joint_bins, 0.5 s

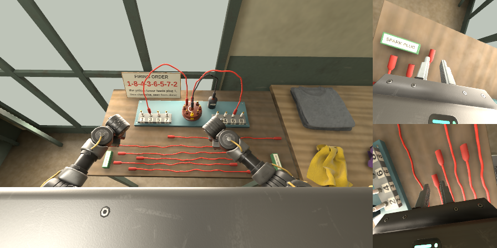R joints 14 11 -42 90 0 -104 -44, 435 -185 61, 6 -34 -94, -99 11 -10, 27. L joints 10 24 -23 89 -15 -96 -50, 455 385 56, 6 46 -89, 99 6 10, 27. Torso joints 919. Base. Head 0 60. Camera 117 0 818, 50 0 -87, 0 -100 0

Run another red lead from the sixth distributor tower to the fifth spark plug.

135 123 128 109 119 122 114 62 131 129 129 119 120 125 117 62 128 128 128 128 128 128
